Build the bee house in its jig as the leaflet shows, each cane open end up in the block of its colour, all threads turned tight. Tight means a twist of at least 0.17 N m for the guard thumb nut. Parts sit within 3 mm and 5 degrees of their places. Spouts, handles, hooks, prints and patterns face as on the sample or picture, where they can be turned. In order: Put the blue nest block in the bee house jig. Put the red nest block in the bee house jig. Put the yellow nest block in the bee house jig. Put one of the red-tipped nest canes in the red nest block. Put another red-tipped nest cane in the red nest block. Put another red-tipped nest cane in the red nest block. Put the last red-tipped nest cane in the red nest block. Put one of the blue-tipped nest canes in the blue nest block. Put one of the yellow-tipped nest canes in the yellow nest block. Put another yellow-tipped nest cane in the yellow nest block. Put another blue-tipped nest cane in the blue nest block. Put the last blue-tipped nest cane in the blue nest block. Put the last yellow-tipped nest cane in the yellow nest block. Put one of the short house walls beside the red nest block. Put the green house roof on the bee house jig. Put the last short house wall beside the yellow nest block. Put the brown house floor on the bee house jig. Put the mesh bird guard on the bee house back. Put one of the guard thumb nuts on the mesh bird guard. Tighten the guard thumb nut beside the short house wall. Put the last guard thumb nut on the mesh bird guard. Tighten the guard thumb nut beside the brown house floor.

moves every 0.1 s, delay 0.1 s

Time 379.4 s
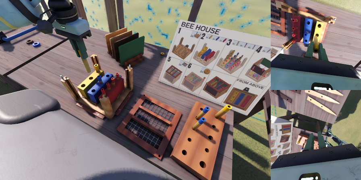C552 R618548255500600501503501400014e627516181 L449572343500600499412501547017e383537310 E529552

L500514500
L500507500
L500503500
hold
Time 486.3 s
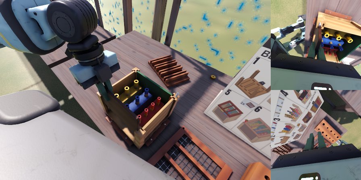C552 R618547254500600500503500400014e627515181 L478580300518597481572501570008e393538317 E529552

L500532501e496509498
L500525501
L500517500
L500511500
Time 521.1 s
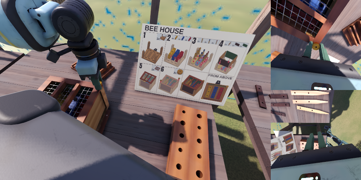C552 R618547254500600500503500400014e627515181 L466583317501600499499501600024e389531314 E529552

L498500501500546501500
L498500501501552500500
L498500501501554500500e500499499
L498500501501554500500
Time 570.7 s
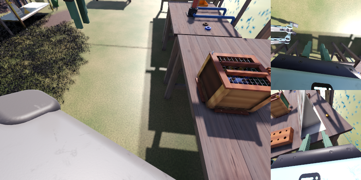C552 R666585179526550583596499471038e578569113 L456545350501600500527500596030e394519315 E529552

E468500
E435500
E403500
E378500
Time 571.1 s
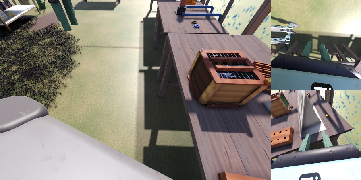C552 R672585208512550586599499487038e596569128 L437545341501600500511500599030e382519296 E519552

E364500
E364500
E379500
E407500
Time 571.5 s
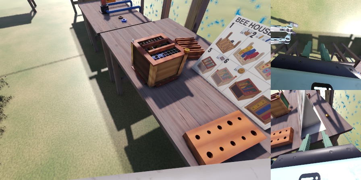C552 R661585293469550581593499536038e632569187 L391545298501600500462500592030e363519232 E491552

E442500
hold
hold
hold
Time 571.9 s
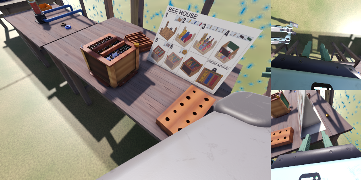C552 R632585341445550567577499564038e639569231 L374545259501600500434500575030e369519188 E472552

hold
hold
hold
R501504514
R502508529500501500500
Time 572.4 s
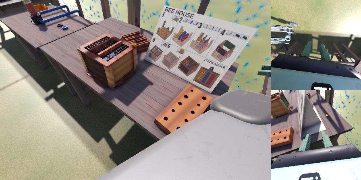C552 R630586343444550566576499565038e639569233 L374545258501600500433500575030e370519187 E471552

R503511541
R503513545500502500500
R501513548500502501500e503487543
R499514547e502480544
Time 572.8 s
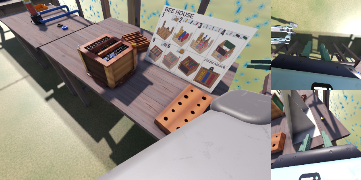C552 R631591361445549567577500564038e640567247 L374545258501600500433500575030e370519187 E471552

R495515544500502500500e500478542
R491515540e497480538
R488514535e495481536
R485513530e493483532
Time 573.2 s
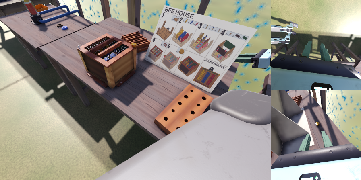C552 R629597380446549568578500562038e640559266 L374545258501600500433500575030e370519187 E471552

R483513527e492483532
R481512526e490482532
R480514524e487484533
R479511524e484482534
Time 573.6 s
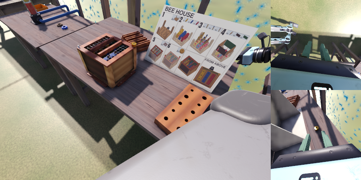C552 R621602392446549568578500562038e637551281 L374545258501600500433500575030e370519187 E471552

R480512523e480484535
R480513523e477489535
R481511522e477496530
R483510519e481503523
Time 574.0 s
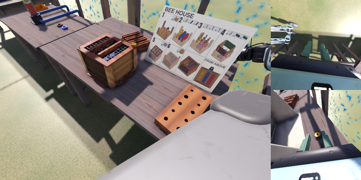C552 R611608403446549568578499562038e626544299 L374545258501600500433500575030e370519187 E471552

R490506511e490505511
Re498503503
hold
hold
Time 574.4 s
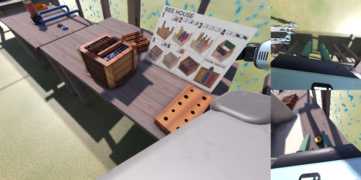C552 R609609406446549568578500562038e623545302 L374545258501600500433500575030e370519187 E471552

hold
hold
hold
R500504502
R499509504500501501500
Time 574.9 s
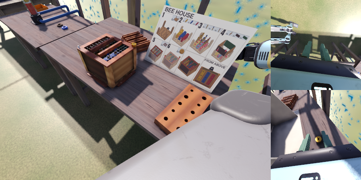C552 R609610406446549568578500562038e623546303 L374545258501600500433500575030e370519187 E471552

R499512504
R501512502
R500512501
R500512500
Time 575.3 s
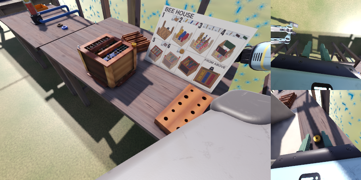C552 R609614407446549569579500561038e620548305 L374545258501600500433500575030e370519187 E471552

R500508500
R500503500
hold
hold
R500501500499500500481
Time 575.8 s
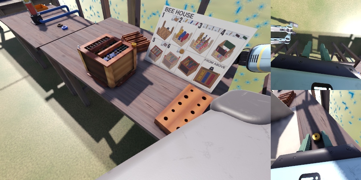C552 R609617407446549569579500561038e618550307 L374545258501600500433500575030e370519187 E471552

hold
hold
hold
hold
hold
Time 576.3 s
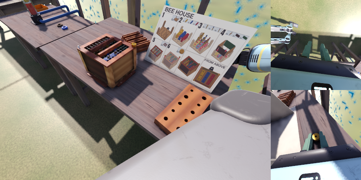C552 R609617407446549569579500561023e618550307 L374545258501600500433500575030e370519187 E471552

R500496499
R502486496e513495488
R506479491e520492480
R512479485e522491476
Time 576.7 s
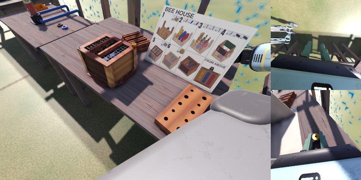C552 R609613406446549569579501561023e621549304 L374545258501600500433500575030e370519186 E471552

R518479479
R525480470
R530480464
R531480462
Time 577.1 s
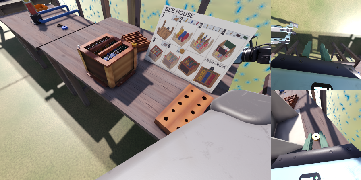C552 R620603393447549569579501561023e634545286 L374545258501600500433500575030e370519187 E471552

R529480461
R527480460
R520479457500498499500
R509478454501497500500
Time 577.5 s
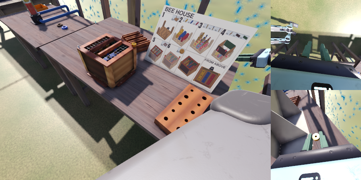C552 R631596378447549569579501561023e640544272 L374545258501600500433500575030e370519187 E471552

R497478453501495500500
R486479453500494500500
R477480454499494500500
R471481456500494501500
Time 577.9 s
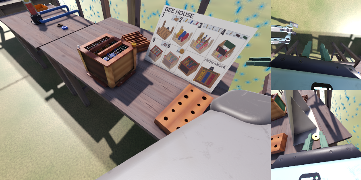C552 R628587357443550565575500566023e644538251 L374545258501600500433500575030e370519187 E471552

R467483462500493501500
R463486470500492501500
R461490477500489500500
R461492483500485500500
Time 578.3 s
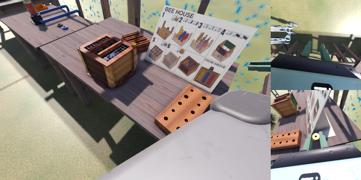C552 R614580342436549559568500574023e643531236 L374545258501600500433500575030e370519187 E471552

R457493488500483501500
R451494491500482501500
R446494492500482500500
R445493491500483500500
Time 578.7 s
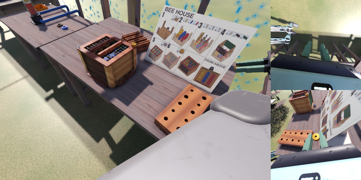C552 R591576336422549538544500590023e643530241 L374545258501600500433500575030e370519187 E471552

R446493491500483500500
R446493491500483500500
R446493491500483500500
R447493491500483501500
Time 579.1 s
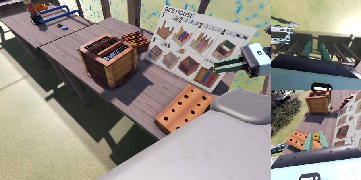C552 R567573332415550517519499598023e643529253 L374545258501600500433500575030e370519187 E471552

R447493491500483501500e496510539
R447493491500483500500e493512543
R448493492500483500500e489513547
R448493491500483500500
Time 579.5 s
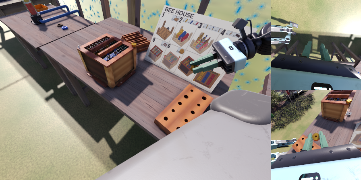C552 R546571329413550497496500600023e641533267 L374545258501600500433500575030e370519187 E471552

R448493492500484500500
R448493491500483500500
R448493492500483501500
R448493492500484501500
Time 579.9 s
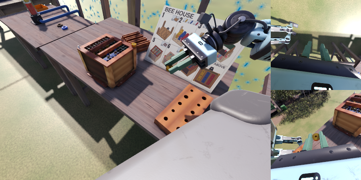C552 R520567325418550472468500595023e629542295 L374545258501600500433500575030e370519187 E471552

R449493491500484500500
R451492492500484500500e452512545
R455493493500485500500e454506538
R465495494500488500500e462505527
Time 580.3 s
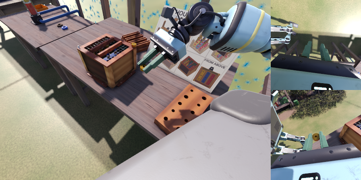C552 R501564322426550455448500586023e614547311 L374545258501600500433500575030e370519187 E471552

R478497496500493500500
hold
R499500500
hold
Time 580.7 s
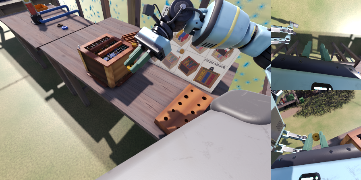C552 R493563320430550449441500581023e602549319 L374545258501600500433500575030e370519187 E471552

hold
B502501499
B510505494
B521511486
B532517478
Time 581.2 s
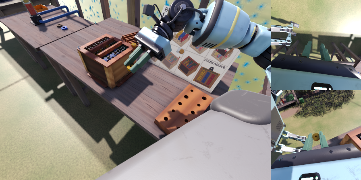C552 R493563320430550449441499581023e601549319 L374545258501600501433500575030e369519187 E471552

R497501502500499500500 B542522472
B549525468
B553527464
B556529462
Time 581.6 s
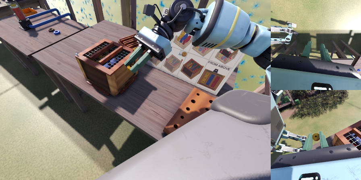C552 R493563320430550449440499580023e601549319 L374545258501600501433500575030e367519191 E471552

B557529462
B555528464
B550525467
B543522470
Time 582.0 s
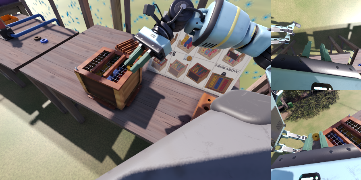C552 R493563320430550449440499580023e602549319 L374545258501600500433500575030e368519190 E471552

B534518476
B525513483
B515508490
hold
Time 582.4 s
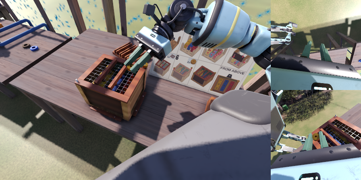C552 R493563320430550448440500580023e603549319 L374545258501600500433501575030e370519187 E471552

hold
hold
R500500500
hold
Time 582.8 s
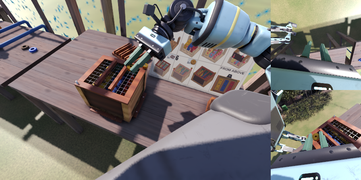C552 R493563320430550449440499580023e602549319 L374545258501600501433500575030e369519187 E471552

hold
hold
hold
hold
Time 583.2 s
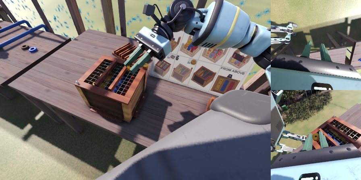C552 R493563320430550449440499580023e602549319 L374545258501600500433500575030e370519187 E471552

R488501500500498500500
R475503500500496500500
R463505499500495500500
R456506499500494500500
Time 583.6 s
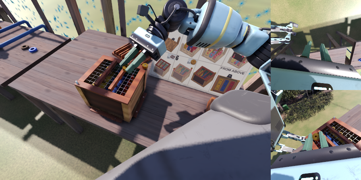C552 R486564320432550446437499578023e592551324 L374545258501600500433500575030e370519187 E471552

R453506499500493500500
R453505499500493501500e448503512
R453506500500493501500e447502508
R454506499500492500500e443500505
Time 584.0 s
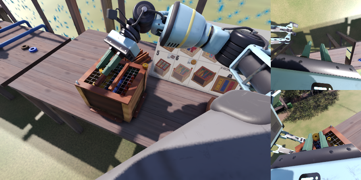C552 R468566320438549439430499571023e575552328 L374545258501600500433500575030e370519187 E471552

R457506499500492500500
R462506499500493501500
R471508500
R479509500500499500500
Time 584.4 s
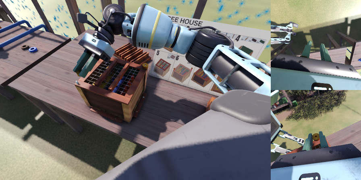C552 R450569319446549432422499562023e551553329 L374545258501600500433500575030e370519187 E471552

R489510500
R497510500
R500507501
hold
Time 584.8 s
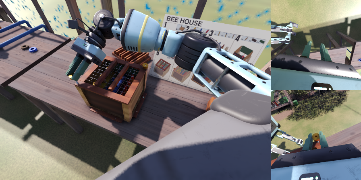C552 R444573319446549432421499561023e545554327 L374545258501600500433500575030e370519187 E471552

hold
hold
hold
R501502501
R501504501501500500500
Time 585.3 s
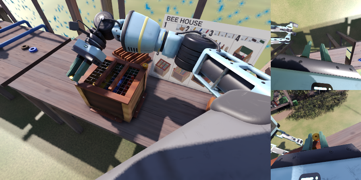C552 R444574319446549432421499562023e545555327 L374545258501600500433500575030e370519187 E471552

R501506501
R500505500
R500505500
R500504500
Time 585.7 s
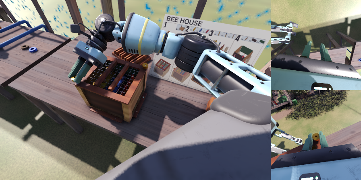C552 R444577320446550432421499562023e545556327 L374545258501600500433500575030e370519187 E471552

R500504500
R500505501
R500506501
R500504501
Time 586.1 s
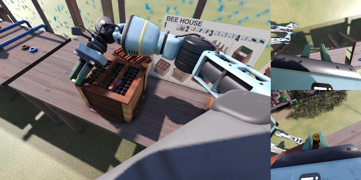C552 R444579320446550432421499561023e545557327 L374545258501600500433500575030e370519187 E471552

hold
R500500500
hold
hold
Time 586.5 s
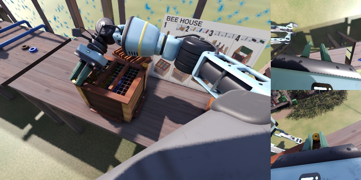C552 R444579320446550432421499562023e545557327 L374545258501600500433500575030e370519187 E471552

hold
hold
hold
hold
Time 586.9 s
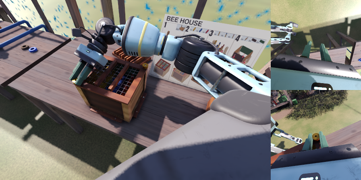C552 R444579320446550432421499562023e545557327 L374545258501600500433500575030e370519187 E471552

hold
hold
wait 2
R500500500500500500513
hold
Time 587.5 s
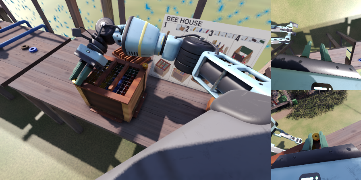C552 R444579320446550432421499562023e545557327 L374545258501600500433500575030e370519187 E471552

hold
hold
hold
R500500500503500498500
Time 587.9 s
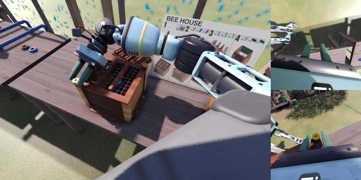C552 R444579320446550432421499562036e545557327 L374545258501600500433500575030e370519187 E471552

R500500500507500495500
R500500500510500492500
R500501500512500490500
R500501500513500489500
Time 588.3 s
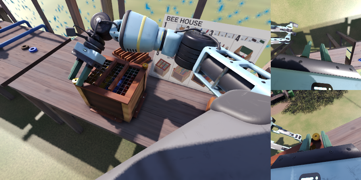C552 R444579320452564440421499562036e543551328 L374545258501600500433500575030e370519187 E471552

R500501500513500489500
R500502501513500490500
R501502501514500490500e492476498
R501501500514500490500
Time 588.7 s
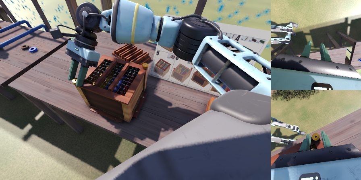C552 R444580320464581455421499562036e539541327 L374545258501600500433500575030e370519187 E471552

R500500501513500490500
R500502501513500489500
R501502501514500489500
R501501501514500489500
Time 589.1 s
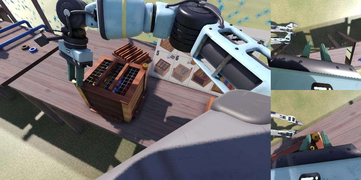C552 R444581320476592470421499562036e535535326 L374545258501600500433500575030e370519187 E471552

R501501501513500490500
R501501501513500490500
R501502501513500490500
R501501501511500491500
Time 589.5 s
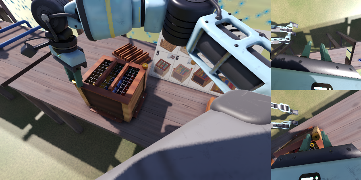C552 R445581321491599490421499561036e528528322 L374545258501600500433500575030e370519187 E471552

R501501501509500493500
R501501501505500496500
hold
hold
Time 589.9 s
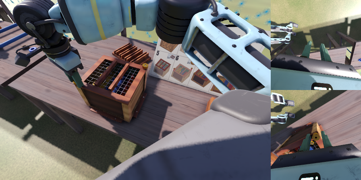C552 R445581321499600500421499562036e523524319 L374545258501600500433500575030e370519187 E471552

R500500500500500500500
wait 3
R500500501
R501500502
hold
hold
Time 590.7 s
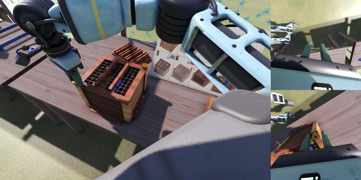C552 R445581322499600500421499562036e523524319 L374545258501600500433500575030e370519187 E471552

R501500500
hold
R500500500500501500482
R500500500500518500500
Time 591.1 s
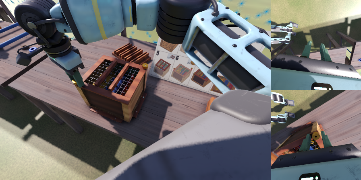C552 R446581322499600500421499562036e523524319 L374545258501600500433500575030e370519187 E471552

R500500500500540499500
R500500500500552499500e499492497
R500500500500554500500
R499500501500554500500
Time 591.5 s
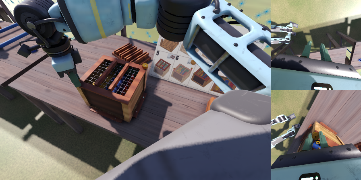C552 R446581322500600500469500595022e523523319 L374545258501600500433500575030e370519187 E471552

R499500501500555499500
R499500501500555499500e499491496
R499500501500555500500
R499500502500555500500
